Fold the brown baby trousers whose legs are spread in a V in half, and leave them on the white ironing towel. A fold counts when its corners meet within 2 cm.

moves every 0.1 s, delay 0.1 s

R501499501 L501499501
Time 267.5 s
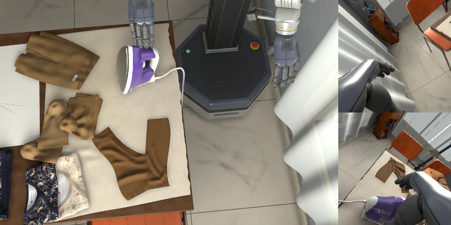C569 R482764419500600500509500400096t515488623i521606624m504606625r487607622l472604602e523766469 L580769387500600500491500600096t515512623i521394624m504394625r487393622l472396602e617764463

Rm500498500
Ri498500500m500481499r500489501l500498501
Ri496500500m500456485r500458494l502476507
Ri495500500m502444462r502436467l506446496
Rm502457456r503448447l507438468
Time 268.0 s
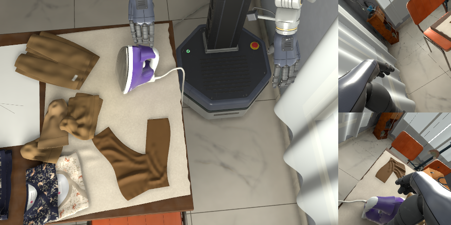C569 R482764419500600500510500400087t515488623i518605624m504574618r487579621l473591608e523766469 L580769387500600500491500600096t515512623i521394624m504394625r487393622l472396602e617764462

Ri498500500m502481468r502476454l504461454
Rm501495486r501496475l502487462
Rm500499493r500500493l500501484
Rt500501500i499499500m500500495r500500496l501500495
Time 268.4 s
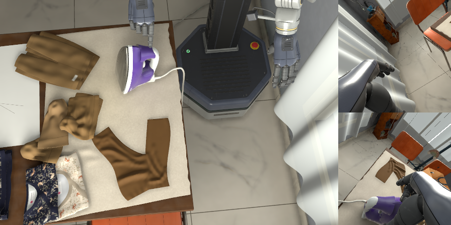C569 R482764419500600500509500400071t515488623i516605624m506543578r490540568l478539562e523766469 L580769387500600500491500600096t515512623i521394624m504394625r487393622l472396602e617764462

R501499495499505500500t500509501i499491501l501500497
R502498484499512500500t500512501i500489501r500500499
R504498474500516500500t500515501i500485501l500500499
R504497465499517500500t500513500i500487500
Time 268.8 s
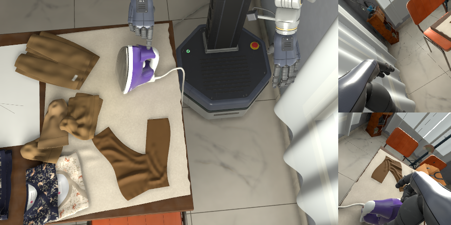C569 R483763414500600500497500400057t515497624i515595625m506544574r490540566l479539560e524766470 L580769387500600500491500600096t515512623i521394624m504394625r487393622l472396602e617764462

R504497458499518500500t500513500i500487500
R505499454499518500500t500514500i500488500 L500500501
R505500452498517500500t500513500i500488500
R505501452498517500500t500511500i500488500
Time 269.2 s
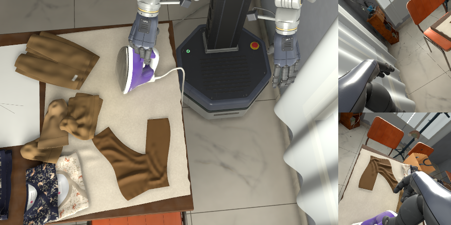C569 R484763392501600499468499405030t515516624i515577625m506544574r490540566l479539560e518766464 L580769387500600500491500600096t515512623i521394624m504394625r487393622l472396602e617764462

R505503452499518500500t500509500i500493500
R506504452499518500500t500507500i500495500
R506505453498517500500t500502500i500496500
R505507453499517500500i500499500
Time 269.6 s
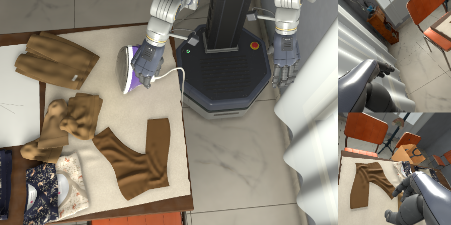C569 R486765373501600498447499415017t515524624i515570625m506544574r490540566l479539560e514765455 L580769387500600500491500600096t515512623i521394624m504394625r487393622l472396602e617764462

R505508453499518500500t500503499i500495499m500500499r500500499l500500499
R505509453499518501500t500499500i500499500m501500500r500501500l501500500
R505511454499518500500t500504499i500495499m500500499r500500499l500500499
R505513454498517500500t501508498i501492498m500500497r500500497l501501498
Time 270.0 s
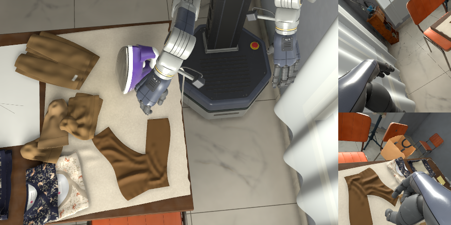C569 R488769351500600497426498433015t515525624i515567625m507543574r490540566l479539559e513760440 L580769387500600500490500600096t515512623i521394624m504394625r487393622l472396602e617764463

R504515455498517500500t501512497i502488497r500500497l501500497
R504517456499518500500t500499500i500501500m500500501r500500501l500500501
R504519461499518500500t499494502i499508502r500500502
R504520467499518500500l500500502
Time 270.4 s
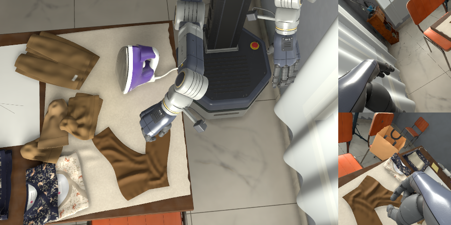C569 R490778329499600496409497458008t515530623i516563624m506543573r490540565l479539559e515747419 L580769387500600500490500600096t515512623i521394624m504394625r487393622l472396602e617764463

R503519477499518499500m500500501r500500501
R501517487499517499500
R501512495499513500500
hold
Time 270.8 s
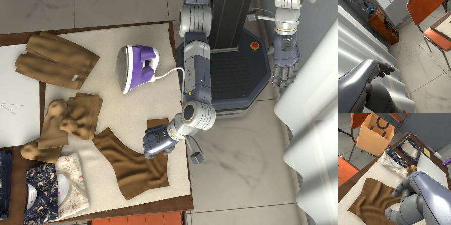C569 R490785321499600495402498479014t515526624i516568625m506543574r490540566l479539559e517738410 L580769387500600500490500600096t515512623i521394624m504394625r487393622l472396602e617764463

R501499502499501500500
R500499502
hold
R500501501 L501502501
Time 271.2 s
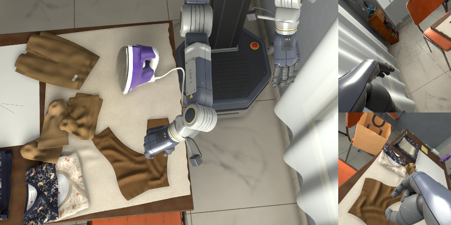C569 R490785321498600495402497482015t515526624i516568625m506543574r490540566l479539559e518736409 L580769387500600500491500600096t515512623i521394624m504394625r487393622l472396602e617764463

R501506501e498505498 L501507501e500507499
R501512501e498513499 L501513501e499515498
R500518502e499518499 L500519501e499520499
R500523501e500518499 L500523501e501521501
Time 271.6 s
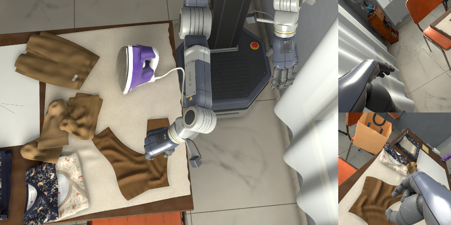C569 R490790321498600495402497482015t515526624i516568625m506543574r490540566l479539559e517740409 L580774387500600500491500600096t515512623i521394624m504394625r487393622l472396602e617767463

R501525501e500519499 L501525501e502521502
R501521501e500519499 L501522501e500521501
R500520502e500519499 L501521501e500520500
R500518502e501518499 L501518501e500520499
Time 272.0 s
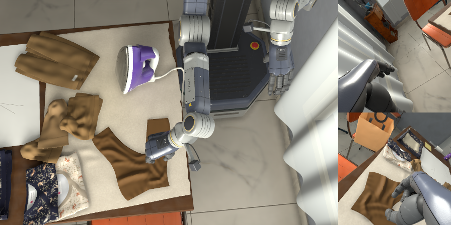C569 R490801321498600494402497482015t515526624i516568625m506543574r490540566l479539559e517749409 L580784387500600500491500600096t515512623i521394624m504394625r487393622l472396602e617777464

R501518502e501518499 L501519501e500520499
R501518501e500518499 L500519501e499520499
R501519501e500518499 L500519501e499520499
R500518501e500518499 L500518501e500520499
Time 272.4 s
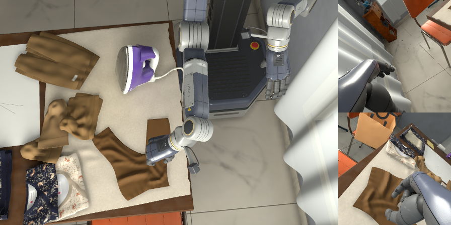C569 R490810321498600494402497482015t515526624i516568625m506543574r490540566l479539559e517758409 L580793387500600500491500600096t515512623i521394624m504394625r487393622l472396602e617786464

R500518502e500518499 L501519501e500520499
R500517502e500518499 L501518501e500520499
R501513501e500518499 L501514501e498519497
R501507501e500512498 L500507501e498513496
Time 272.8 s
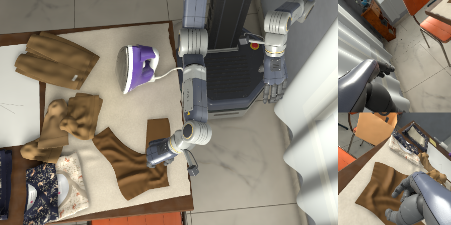C569 R490818321498600495402497482015t515526624i516568625m506543574r490540566l479539559e517767409 L580802387500600500491500600096t515512623i521394624m504394625r487393622l472396602e617795463

hold
hold
hold
hold
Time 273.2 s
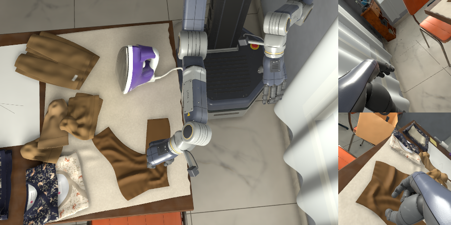C569 R490819321498600494402497482015t515526624i516568625m506543574r490540566l479539559e517770409 L580802387500600500491500600096t515512623i521394624m504394625r487393622l472396602e617798462

hold
R499506500 L501500501
R497512499
R497513499
R498511500499500500500
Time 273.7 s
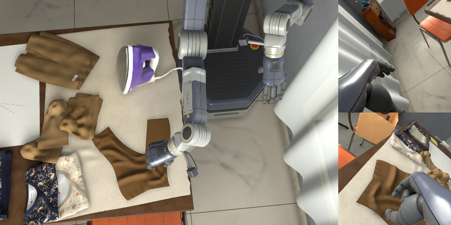C569 R490822321498600495402497482015t515526624i516568625m506543574r490540566l479539559e517769408 L580803387500600500491500600096t515512623i521394624m504394625r487393622l472396602e617798463

R500509501
R500506501
R501502501
hold
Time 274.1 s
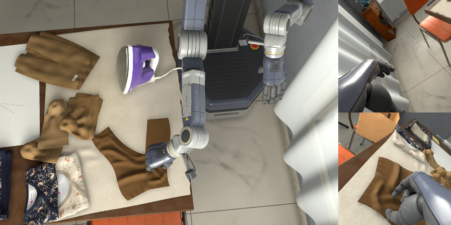C569 R489826320498600494402497482015t515526624i516568625m506543574r490540566l479539559e517769408 L580803387500600500491500600096t515512623i521394624m504394625r487393622l472396602e617798463

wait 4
R500498502
R501498503
hold
hold
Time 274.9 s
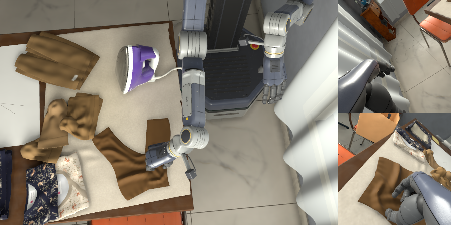C569 R489826320498600494402497482015t515526624i516568625m506543574r490540566l479539559e517769408 L580803387500600500491500600096t515512623i521394624m504394625r487393622l472396602e617798463

R500499501
hold
R500500501
hold
R501500501
R501500501
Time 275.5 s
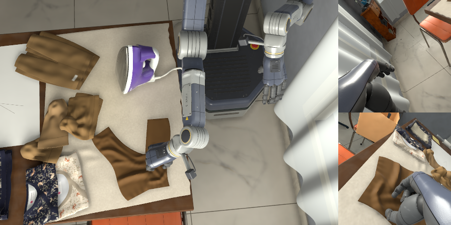C569 R489827320498600494402497482015t515526624i516568625m506543574r490540566l479539559e517769408 L580803387500600500491500600096t515512623i521394624m504394625r487393622l472396602e617798463

R501500502
R500500502
R500501502
R500501501
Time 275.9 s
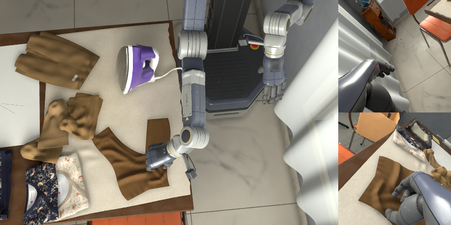C569 R489827321498600494402497482015t515526624i516568625m506543574r490540566l479539559e517769408 L580803387500600500491500600096t515512623i521394624m504394625r487393622l472396602e617798463

hold
R501500502
R501501502
hold
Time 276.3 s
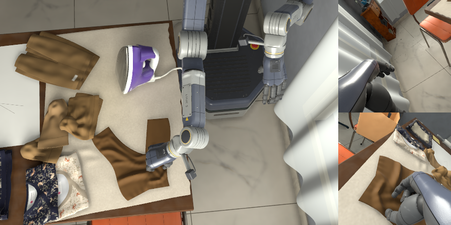C569 R489828320498600494402497482015t515526624i516568625m506543574r490540566l479539559e517769408 L580803387500600500491500600096t515512623i521394624m504394625r487393622l472396602e617798463

R500501501
R500502501i499500500
R500499501
hold
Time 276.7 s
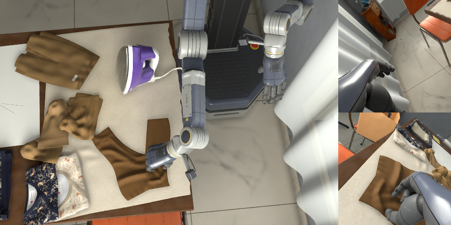C569 R489828320498600494402497482015t515526624i515568625m506543574r490540566l479539559e517769408 L580803387500600500491500600096t515512623i521394624m504394625r487393622l472396602e617798463

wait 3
Rt501501500
Rt501503500i500498500
R501500502t500505500i500495500
Rt500505500
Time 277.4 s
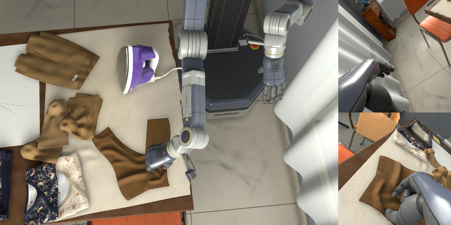C569 R489828320498600494402497482013t515527624i515567625m506543574r490540566l479539559e517769408 L580803387500600500491500600096t515512623i521394624m504394625r487393622l472396602e617798463

R500501502t500505500i500495500
Rt500505500i501494500
R500502501t500505500i501494500
Rt500506500i501494500
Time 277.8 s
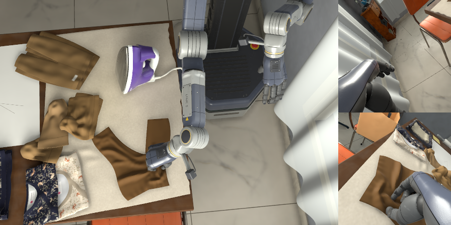C569 R489828320498600494402497482006t515531625i515562626m506543574r490540566l479539559e517769408 L580803387500600500491500600096t515512623i521394624m504394625r487393622l472396602e617798463

Rt501506500i501493500
Rt501507499i501493499
Rt501508499i501492499
Rt501508499i501492498
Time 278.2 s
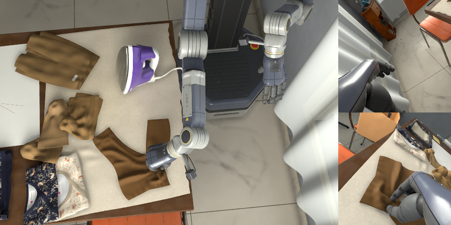C569 R489828320498600494402497482000t515535625i516556626m506543574r490540566l479539559e517768407 L580803387500600500491500600096t515512623i521394624m504394625r487393622l472396602e617798463

R500502502t501502499
Rt500501499i501494498
hold
R500501502
R500501502
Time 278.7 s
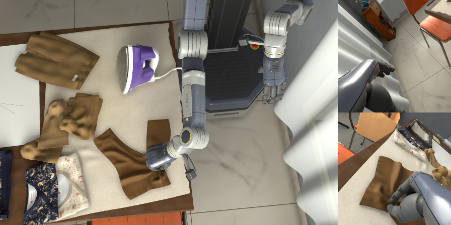C569 R489828320498600494402497482000t515535625i517551625m506543574r490540566l479539559e517769408 L580803387500600500491500600096t515512623i521394624m504394625r487393622l472396602e617798463

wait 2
R500502502t500505499i500498499
Rt501510497i501493497m500500498r500501498l500500498
Rt501515495i502488495m500500497r500500497
Rm500500497l501500497
Rm500500497r500500497
Rm500500497r500500497l501501497
Rm500500497
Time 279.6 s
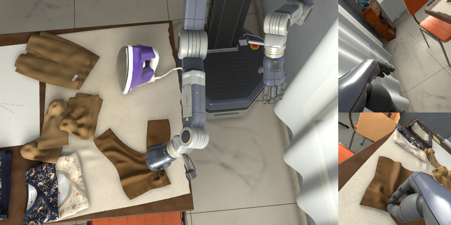C569 R489828320498600494402497482000t515536624i517551625m506544570r490540562l479539556e517769408 L580803387500600500491500600096t515512623i521394624m504394625r487393622l472396602e617798463

R500499501m500500497r500500497l500500498
R499495501m500500497l500500498
R498491501m500500497r500501497l500500498
R495485500498499499500m500500497l500501498
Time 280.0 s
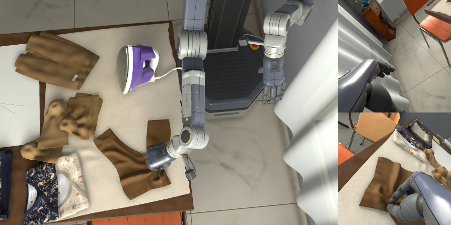C569 R489827320498600494402497482000t515536624i517551625m506544566r490540559l479540553e517769408 L580803387500600500491500600096t515512623i521394624m504394625r487393622l472396602e617798463

R491480498496497499500
R483481494495497499500m500501498r499501499l500501499
R476484490495497498500l500501499
R471490487495497498500m500501499r500501499
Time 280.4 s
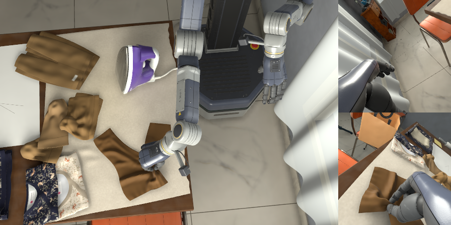C569 R483820318501599488402498479000t515536624i517551625m506544563r490541557l478541552e514771409 L580803387500600500491500600096t515512623i521394624m504394625r487393622l472396602e617798463

R470498487495497499500r500501499
R474507490495497499500
R481512493494497499500r500501499
R488514497494497499500
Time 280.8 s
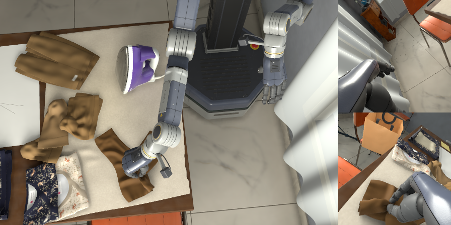C569 R471821312504598481403499474000t515536624i517551625m506545563r490542556l478542551e508767407 L580803387500600500491500600096t515512623i521394624m504394625r487393622l472396602e617798463

R494513499495498499500
R499508501497499499500
hold
R501499501
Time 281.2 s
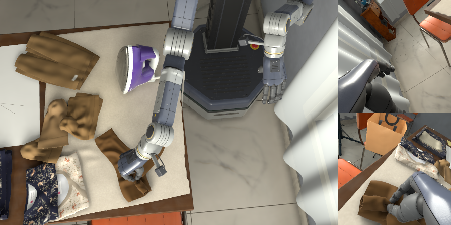C569 R468826311506597476404499472000t515536624i517551625m506545563r490543556l478542551e506768409 L580803387500600500491500600096t515512623i521394624m504394625r487393622l472396602e617798463

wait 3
Rt501510497i501493497m500500501r500500501l500500501
R501499502t501500499i500504500m500500504r500497503l500499503
Rt500491500i498514500m500497508r500498506l501498507
Rt500489500i498516500m500499506r500498509
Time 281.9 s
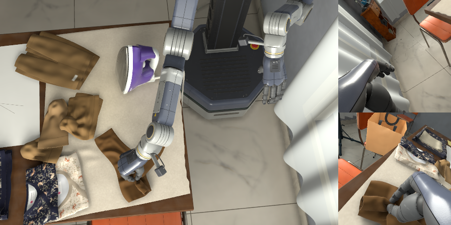C569 R468826311506597476404499472000t515537624i517553625m507545565r490541558l478541553e506768409 L580803387500600500491500600096t515512623i521394624m504394625r487393622l472396602e617798463

Rt500489500
Rt500495500m500500502l500499502
Ri500501500m500499503l500500502
hold
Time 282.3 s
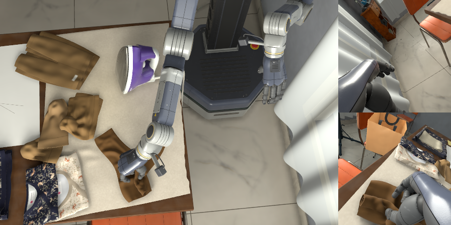C569 R468826311506597476404499472015t515526624i515568625m507544570r490540566l479539558e506768409 L580803387500600500491500600096t515512623i521394624m504394625r487393622l472396602e617798463

Rm500500502l500500501
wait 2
Rm500501501
Rt500503500i500498500
R501497501t500507499i501494499m500501499r500501498l501500498 L501498501
R501492501t500509498i501492498m500500497r500500497e500493500 L501493501e500493499
R501484501t500506499i501494499l501500497e500485500 L501485501e500485500
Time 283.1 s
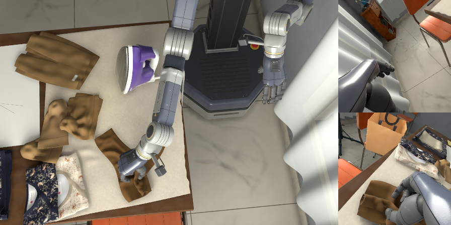C569 R468825311506597476404499472009t515530624i516564625m507544573r490540565l479539559e506767409 L580802387500600500491500600096t515512623i521394624m504394625r487393622l472396602e617797462

R500477502t500495501i499505501m499500502r500500502l500500501e500480500 L501478501e499480498
R500474502m499500502r500500502e500480500 L500475502e498479497
R501508501e500494497 L501509501e503500506
Rm500500501e500514498 Le502517501
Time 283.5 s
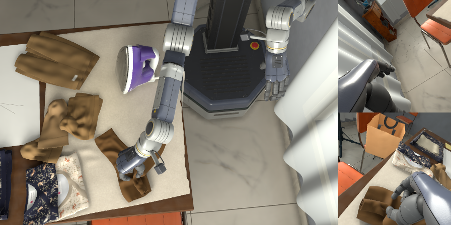C569 R468817311506597476404499472010t515529624i515565625m506543573r490540565l479539559e506761409 L580794387500600500491500600096t515512623i521394624m504394625r487393622l472396602e616790462

hold
R501496500
hold
hold
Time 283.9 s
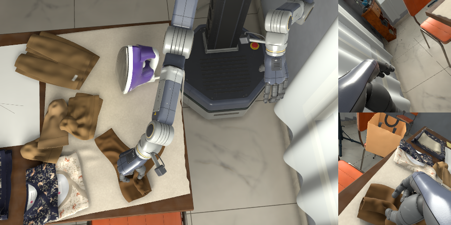C569 R468822311506597476404499472014t515526624i515567625m506543574r490540565l479539559e506765409 L580799386500600500490500600096t515512623i521394624m504394625r487393622l472396602e617795462

hold
hold
hold
hold
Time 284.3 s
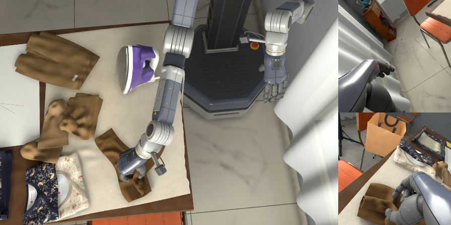C569 R469822311506597476404499472014t515526624i515567625m506543574r490540565l479539559e506765409 L580799387500600500491500600096t515512623i521394624m504394625r487393622l472396602e617795462

R501495502e500496499 L501497502e499497501
R501489502e500489499 L501490502e499490501
R500481502e500481499 L501482501e500483499
R500475502e500478499 L501476501e499479497
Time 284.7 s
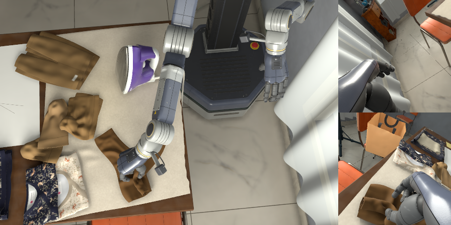C569 R469820311506597476404499472014t515526624i515567625m506543574r490540565l479539559e506763409 L580797387500600500491500600096t515512623i521394624m504394625r487393622l472396602e617793462

R501473502e500478499 L501474501e498478496
R501477502e500478499 L501477501e499479498
R501480501e500478499 L501480501e500480500
R501485501e500478498 L500485501e502481503
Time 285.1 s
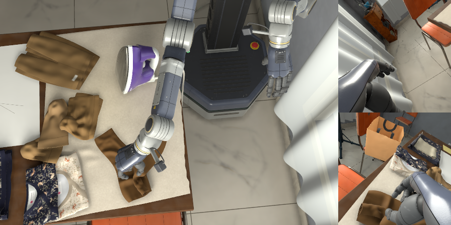C569 R468809311506597476404499472014t515526624i515567625m506543574r490540565l479539559e506754409 L580786387500600500490500600096t515512623i521394624m504394625r487393622l472396602e616783461

R501492501e500485498 Le502488503
L501499501
hold
hold
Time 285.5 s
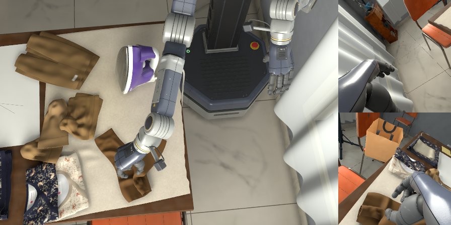C569 R468806311506597476404499472014t515526624i515567625m506543574r490540565l479539559e506749409 L580783387500600500491500600096t515512623i521394624m504394625r487393622l472396602e617778462

hold
R506498509501494502500
R512498517503488503500
R516500524504486503500
